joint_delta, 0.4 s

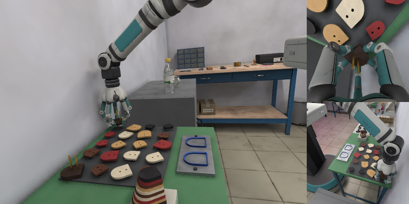R joints 15 74 49 0 57 10, 749 -186 43, 0 0 -100, 91 -42 0, 53, tips 0 -34 146, 33 -10 147, 21 29 145, -20 28 147, -32 -10 146. Torso joints 651. Base. Camera 417 496 303, 23 -94 -26, -97 -21 -9

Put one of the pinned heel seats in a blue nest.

R496364716501423469485t500512496i482505492m493491496r510484492l517503493 B500500500
